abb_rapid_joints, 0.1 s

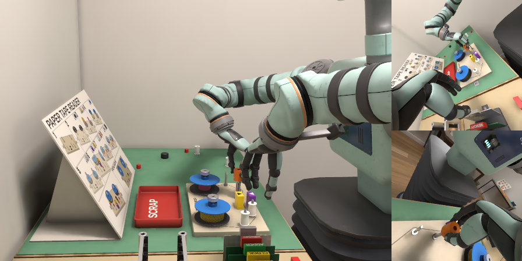R joints 60 62 -51 124 139 -95 -38, 328 -135 91, 1 0 -100, -71 70 0, 19, tips 13 22 105, 20 54 105, 5 54 105. L joints 95 96 -83 142 114 -46 5, 352 171 172, 0 0 -100, -35 94 0, 33, tips 13 -17 104, 18 -62 105, 3 -62 105. Torso joints 203. Base. Camera 530 802 438, -9 -97 -25, -100 8 3
T_ROB_R: MoveAbsJ [60.1,61.8,-51.1,123.7,139.1,-95.2,-37.7], vmax, fine, tool0;
T_ROB_R: g_MoveTo 18.9;
T_ROB_R: Set_thumb [13.0,22.5,104.6];
T_ROB_R: Set_index [20.0,54.4,105.2];
T_ROB_R: Set_middle [4.7,53.6,105.1];
T_ROB_L: MoveAbsJ [95.1,96.4,-83.2,142.3,114.1,-46.1,5.5], vmax, fine, tool0;
T_ROB_L: g_MoveTo 33.0;
T_ROB_L: Set_thumb [13.1,-16.7,104.3];
T_ROB_L: Set_index [18.0,-62.3,105.3];
T_ROB_L: Set_middle [3.2,-62.5,105.3];
Set_torso [203.4];
Set_base [0.0,0.0,0.0];

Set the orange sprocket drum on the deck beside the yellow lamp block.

T_ROB_R: MoveAbsJ [60.0,61.7,-51.2,123.5,139.0,-95.2,-38.0], vmax, fine, tool0;
T_ROB_R: g_MoveTo 4.0;
T_ROB_R: Set_thumb [13.4,32.7,102.1];
T_ROB_R: Set_index [19.5,50.3,104.1];
T_ROB_R: Set_middle [4.6,48.2,103.0];
T_ROB_L: Set_thumb [13.2,-16.6,104.3];
T_ROB_L: Set_index [18.0,-62.4,105.2];
T_ROB_L: Set_middle [3.3,-62.6,105.3];
Set_base [0.0,-0.2,0.0];
